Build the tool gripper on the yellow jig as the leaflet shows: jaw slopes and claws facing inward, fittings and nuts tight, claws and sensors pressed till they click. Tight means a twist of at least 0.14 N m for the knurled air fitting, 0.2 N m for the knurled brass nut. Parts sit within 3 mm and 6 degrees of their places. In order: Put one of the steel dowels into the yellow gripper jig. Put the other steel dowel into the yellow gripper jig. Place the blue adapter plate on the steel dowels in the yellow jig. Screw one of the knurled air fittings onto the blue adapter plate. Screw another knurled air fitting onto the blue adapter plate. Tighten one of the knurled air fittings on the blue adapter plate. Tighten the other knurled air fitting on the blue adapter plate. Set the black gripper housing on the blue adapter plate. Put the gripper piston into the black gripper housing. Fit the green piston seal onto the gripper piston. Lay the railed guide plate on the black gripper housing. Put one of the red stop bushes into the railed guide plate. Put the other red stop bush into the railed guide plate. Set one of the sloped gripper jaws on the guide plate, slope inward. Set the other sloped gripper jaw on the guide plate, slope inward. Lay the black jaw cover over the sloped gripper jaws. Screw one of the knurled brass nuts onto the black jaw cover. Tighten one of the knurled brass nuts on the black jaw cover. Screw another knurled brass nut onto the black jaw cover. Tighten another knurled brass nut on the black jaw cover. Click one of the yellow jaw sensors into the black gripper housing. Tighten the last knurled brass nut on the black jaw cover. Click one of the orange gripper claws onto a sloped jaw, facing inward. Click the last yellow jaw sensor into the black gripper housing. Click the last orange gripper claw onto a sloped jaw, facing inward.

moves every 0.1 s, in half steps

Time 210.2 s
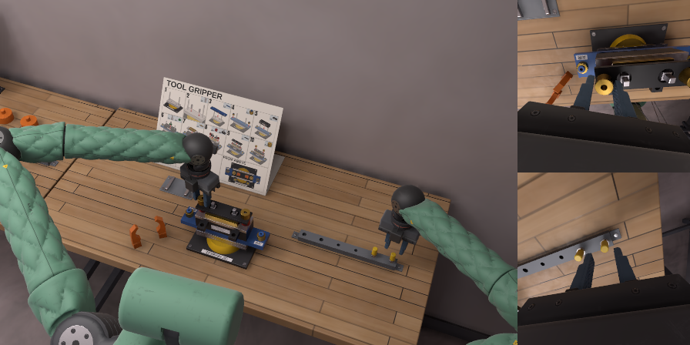C547 R602870517500600500587500451034e652795402 L461849546500600500584500445031e340769519

L499498498500386500500
L499496498500386500500e516484503
L497496499500388500500
L497496499500386500500e516482503
L499498496500386500500
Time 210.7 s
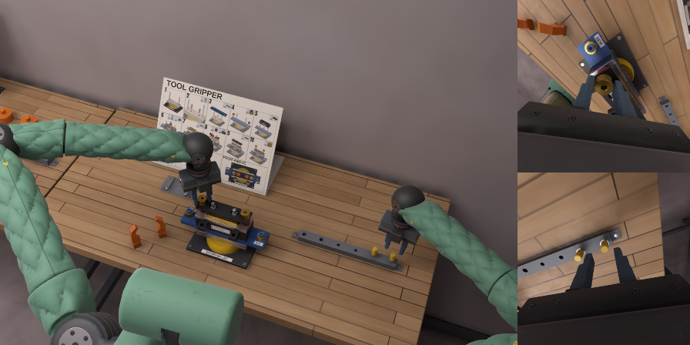C547 R602870517500600500587500451034e652795402 L461849546500600500589500545031e341765517

L499498498500388500500e518482504
L499498498500386500500
L499496498500388500500e518480502
L499496498500410500500
L497496499500456500500
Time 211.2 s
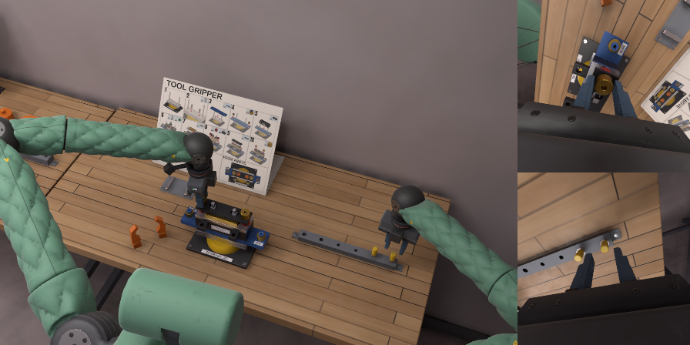C547 R602870517500600500587500451034e652795402 L462849546500600500513500599031e343760516

hold
hold
L499498498500500500469
hold
hold
